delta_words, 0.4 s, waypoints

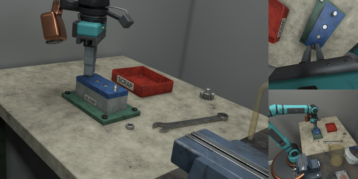R -82 259 800, 0 100 1, -12 1 -99, 16. Camera 339, 4 35 94, 99 -11 0

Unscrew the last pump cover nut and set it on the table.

R right 0 ccw 48 close 16
